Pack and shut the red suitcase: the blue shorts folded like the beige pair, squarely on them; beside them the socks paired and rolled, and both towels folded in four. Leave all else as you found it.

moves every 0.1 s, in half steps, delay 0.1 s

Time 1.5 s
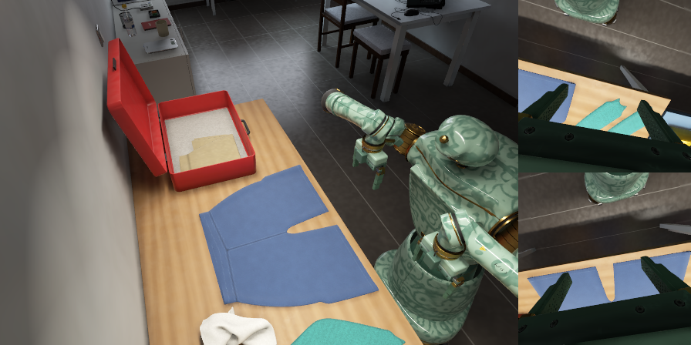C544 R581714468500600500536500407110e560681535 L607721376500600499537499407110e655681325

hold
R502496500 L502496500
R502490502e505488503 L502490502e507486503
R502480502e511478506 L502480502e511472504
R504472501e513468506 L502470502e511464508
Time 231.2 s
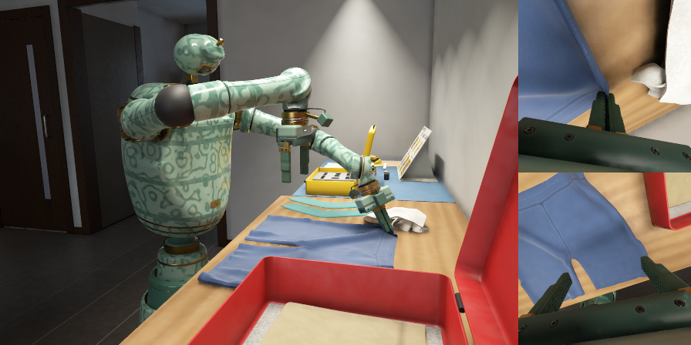C510 R521547494500600500453500412110e456502464 L601604554539590481590468530003e549535627

L500500497500494500500 B495516487
L497498497500494500500 B495516487
L497498497500494500500 B495517487
L500500497500494500500 B495517487
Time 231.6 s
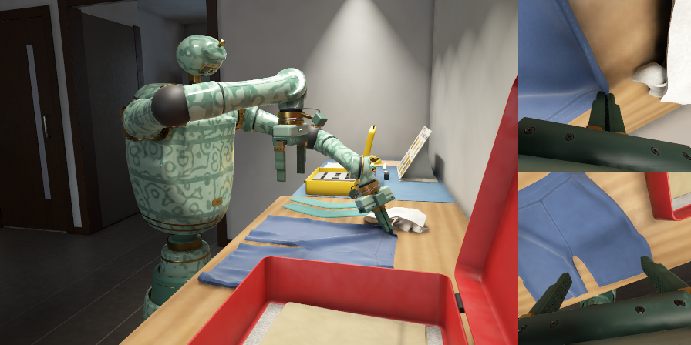C510 R519547498500600500449500414110e452502470 L601604554538590481590468530003e552535628

L500500497500496500500 B495517488
L498498496500496500500 B495517488
L498498496500494500500 B495517487
L500498497500494500500 B495517487
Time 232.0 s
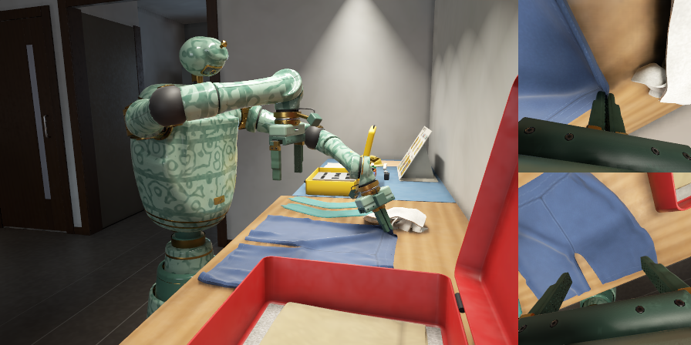C510 R517547502500600500446500416110e449502477 L601604554538590481590468530003e554535629

L499498499500494500500 B495517487
L499498499500494500500 B495517487
L498498496500496500500 B495517487
L498500496500496500500 B496517487
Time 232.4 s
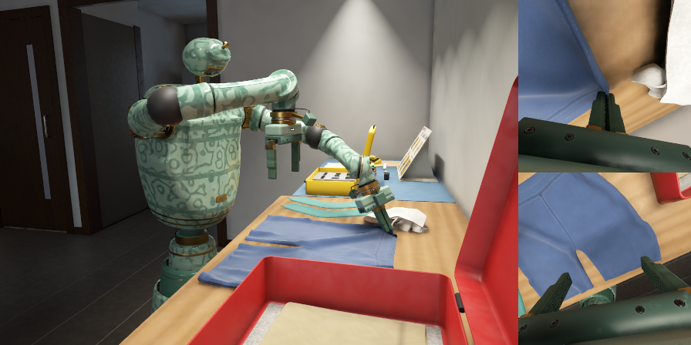C510 R515547506500600500443500418110e447502484 L601604554538590481590468530003e557535630

L498500496499494499500 B496517487
L500500497500494500500 B495517488
L499498499500494500500 B495516488
L499496499 B495516488
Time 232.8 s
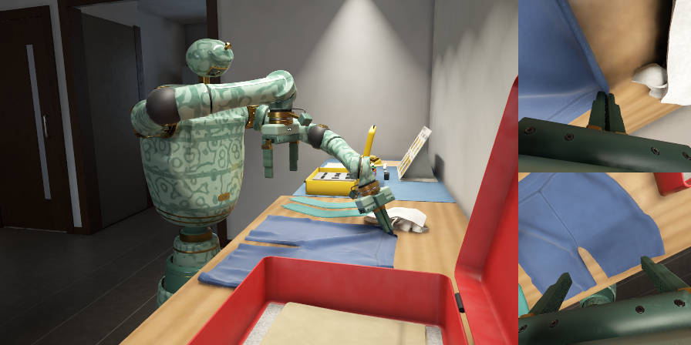C510 R513547510500600500440500420110e444502490 L601605554538590481590468530003e559535631

L497498497500496500500 B495516488
L500500497500494500500 B496516488
L500498497500494500500 B496515488
L500500497500496500500 B496515489
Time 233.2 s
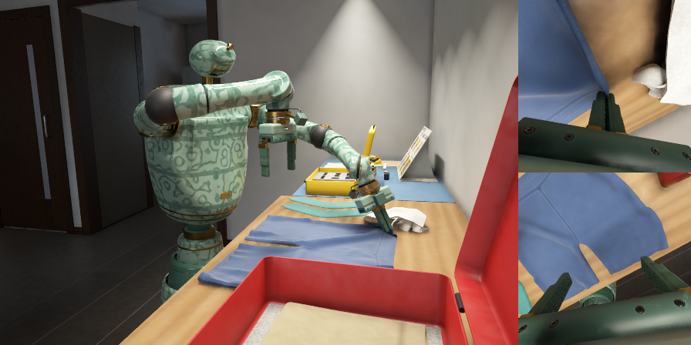C510 R512547514500600500437500422110e442502497 L601604554539590481590468530003e561535632

L497498497500496500500 B496515489
L499498499500496500500 B496514489
L499498499500496500500 B496514490
L497498497500496500500 B496514490
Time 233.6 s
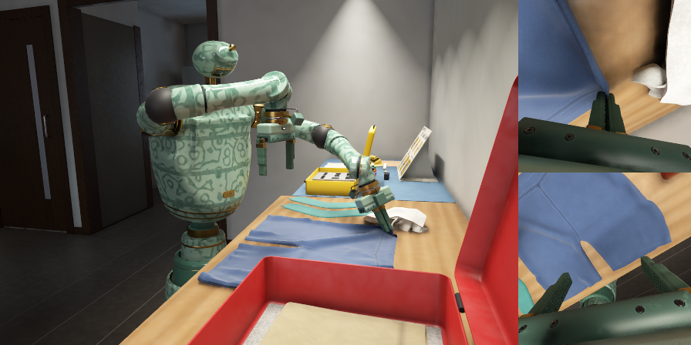C510 R511547518500600500434500425110e440502503 L601604554538590481590468530003e563535632

L500500497500494500500 B496513490
B496512490
L499498499500496500500 B496512491
L499498499 B497512491
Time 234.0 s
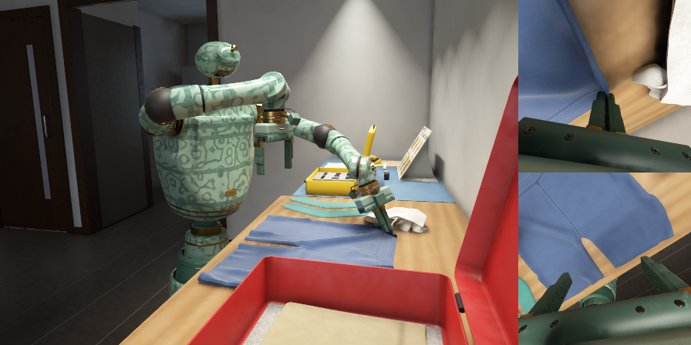C510 R509547521500600500432500427110e439502508 L601605554538590481590468530003e565535632

L499498499500496500500 B497511492
B497510492
L499498499499496499500 B497510492
L499498499 B497510493
